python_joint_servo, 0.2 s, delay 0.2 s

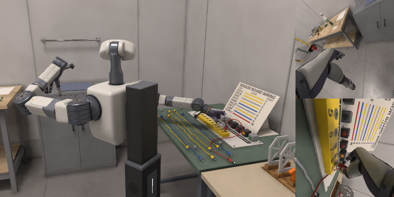R joints 46 55 134 105 -50 -28 -86, -299 -628 69, -77 32 -56, -39 -92 0, 5, tips 16 33 124, 16 62 126, 6 45 63, -10 43 56, -22 42 51. L joints 87 11 -61 89 49 -104 62, 601 -9 278, 0 0 -100, -100 0 0, 96, tips 15 12 123, 21 -106 124, 4 -106 125, -13 -107 122, -28 -104 102. Torso joints 680. Base. Camera -799 889 710, 57 -77 -29, -80 -59 0
right.servo_j([0.809, 0.959, 2.334, 1.830, -0.872, -0.493, -1.498])
right.gripper.move(0.005)
right.move_thumb(0.016, 0.033, 0.124)
right.move_index(0.016, 0.062, 0.126)
right.move_middle(0.006, 0.045, 0.063)
right.move_ring(-0.010, 0.043, 0.056)
right.move_little(-0.022, 0.042, 0.051)
left.servo_j([1.519, 0.198, -1.064, 1.549, 0.855, -1.822, 1.077])
left.gripper.move(0.096)
left.move_thumb(0.015, 0.012, 0.123)
left.move_index(0.021, -0.106, 0.124)
left.move_middle(0.004, -0.106, 0.125)
left.move_ring(-0.013, -0.107, 0.122)
left.move_little(-0.028, -0.104, 0.102)
torso.move(0.680)
base.move(0.000, 0.000, 0.000)

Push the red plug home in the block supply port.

right.servo_j([0.818, 0.971, 2.304, 1.840, -0.890, -0.516, -1.499])
right.gripper.move(0.011)
right.move_thumb(0.015, 0.029, 0.124)
right.move_index(0.016, 0.065, 0.126)
right.move_middle(0.006, 0.046, 0.067)
right.move_ring(-0.009, 0.040, 0.059)
right.move_little(-0.022, 0.042, 0.054)
left.servo_j([1.519, 0.197, -1.064, 1.548, 0.855, -1.822, 1.077])
